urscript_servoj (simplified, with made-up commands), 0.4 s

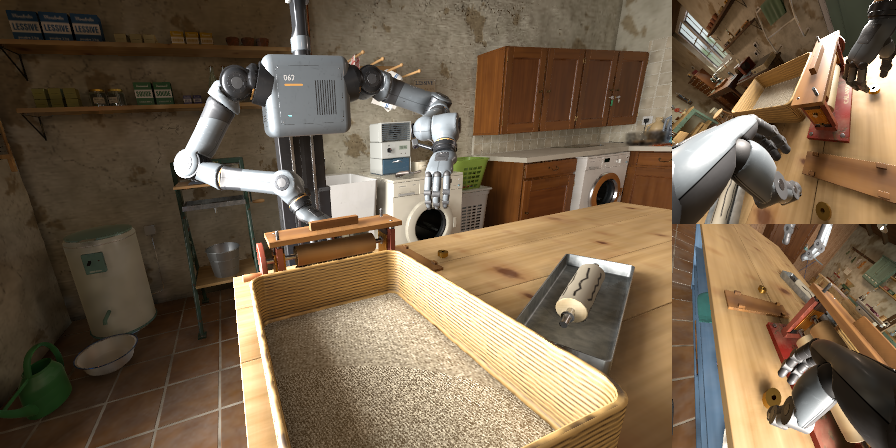R joints -5 40 -54 119 5 -48 22, 366 -63 850, -1 -1 -100, 75 66 -1, 42, tips 17 17 123, 26 76 124, 6 76 124, -15 76 121. L joints 6 74 -33 127 57 -42 4, 467 227 975, 0 0 -100, -71 70 0, 42, tips 17 -17 124, 26 -76 125, 6 -76 124, -15 -76 121. Torso joints 797. Base. Camera 1149 -296 1163, -91 31 -28, 34 94 -6
right: servoj([-0.0902, 0.6930, -0.9355, 2.0756, 0.0907, -0.8461, 0.3779])
right: rq_move(143)
right: set_thumb([0.017, 0.017, 0.123])
right: set_index([0.026, 0.076, 0.124])
right: set_middle([0.006, 0.076, 0.124])
right: set_ring([-0.015, 0.076, 0.121])
left: servoj([0.0974, 1.2875, -0.5821, 2.2146, 1.0026, -0.7322, 0.0655])
left: rq_move(143)
left: set_thumb([0.017, -0.017, 0.124])
left: set_index([0.026, -0.076, 0.125])
left: set_middle([0.006, -0.076, 0.124])
left: set_ring([-0.015, -0.076, 0.121])
set_torso([0.797])
set_base([0.000, 0.000, 0.0000])

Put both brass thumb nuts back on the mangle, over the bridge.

right: servoj([-0.0920, 0.6914, -0.9351, 2.0719, 0.0884, -0.8409, 0.3774])
right: set_ring([-0.015, 0.077, 0.121])
left: servoj([0.1031, 1.2409, -0.6824, 2.0001, 1.1759, -0.6052, -0.2883])
left: rq_move(144)
left: set_index([0.026, -0.075, 0.125])
left: set_middle([0.006, -0.075, 0.125])
set_base([0.000, 0.000, 0.0004])
